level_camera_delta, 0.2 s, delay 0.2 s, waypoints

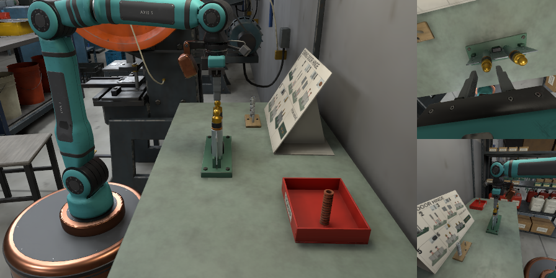R 19 300 973, 0 100 0, -3 0 -100, 42. Camera 498, -1 42 91, 100 2 0

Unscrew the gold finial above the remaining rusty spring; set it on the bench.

R501542499500503500500
